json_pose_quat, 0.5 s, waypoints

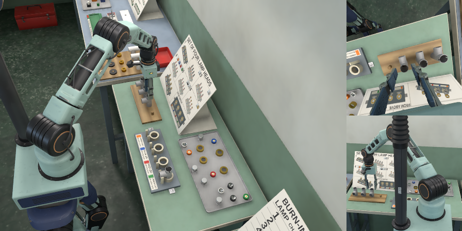R 418 444 105, 0 -1 -100, -5 100 -1, 48. Base. Camera 203 -697 1182, 20 65 -73, 97 -25 4
{"arm": {"position": [0.418, 0.444, 0.105], "rotation": [0.002, 0.024, -1.000, 0.003], "gripper": 0.048}, "base": [0.000, 0.000, 0.000]}

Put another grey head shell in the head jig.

{"arm": {"position": [0.418, 0.443, 0.080], "rotation": [0.002, 0.020, -1.000, 0.004]}}
